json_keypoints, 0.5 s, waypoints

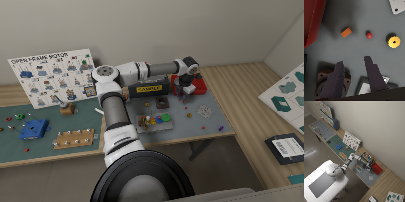R 688 -251 88, -1 -1 -100, -88 -48 1, 34. Base. Head -9 52. Camera 244 -11 665, 61 -9 -79, -15 -99 0
{"arm": {"points": [689.3, -250.3, 207.5, 711.9, -238.2, 87.2, 664.6, -263.9, 87.8]}, "base": [0.0, 0.0, 0.000], "head": [-0.150, 0.909]}

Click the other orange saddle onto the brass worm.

{"arm": {"points": [714.3, -286.3, 173.9, 731.0, -266.0, 53.7, 697.2, -307.8, 54.0]}, "base": [0.2, -0.1, 0.000], "head": [-0.151, 0.909]}
